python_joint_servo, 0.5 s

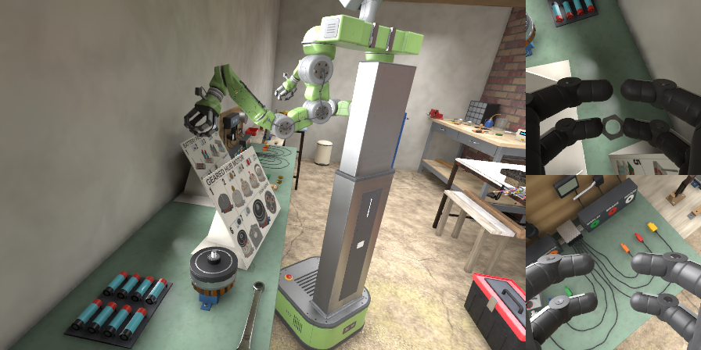R joints -11 11 61 65 138 122 -132, 665 -80 399, 61 11 -78, 19 -98 1, 27, tips 18 -21 131, 18 21 130, -18 21 131, -18 -22 131. L joints 74 -11 66 79 110 126 -105, 112 699 336, -28 57 -77, 90 44 0, 5, tips 19 12 129, 18 -8 127, -18 -16 130, -18 15 130. Torso joints 815. Base. Camera -800 1028 564, 77 -53 -36, -54 -84 8
right.servo_j([-0.200, 0.194, 1.058, 1.141, 2.400, 2.127, -2.303])
right.gripper.move(0.027)
right.move_thumb(0.018, -0.021, 0.131)
right.move_index(0.018, 0.021, 0.130)
right.move_middle(-0.018, 0.021, 0.131)
right.move_ring(-0.018, -0.022, 0.131)
left.servo_j([1.295, -0.200, 1.150, 1.378, 1.921, 2.194, -1.827])
left.gripper.move(0.005)
left.move_thumb(0.019, 0.012, 0.129)
left.move_index(0.018, -0.008, 0.127)
left.move_middle(-0.018, -0.016, 0.130)
left.move_ring(-0.018, 0.015, 0.130)
torso.move(0.815)
base.move(0.000, 0.000, 0.000)

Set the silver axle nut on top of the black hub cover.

right.servo_j([-0.198, 0.196, 1.056, 1.139, 2.402, 2.125, -2.303])
right.move_thumb(0.018, -0.022, 0.131)
right.move_middle(-0.018, 0.021, 0.130)
right.move_ring(-0.018, -0.021, 0.131)
left.servo_j([1.443, -0.100, 1.105, 1.303, 1.966, 2.147, -1.813])
left.move_index(0.018, -0.008, 0.128)
left.move_middle(-0.018, -0.011, 0.128)
left.move_ring(-0.018, 0.009, 0.128)
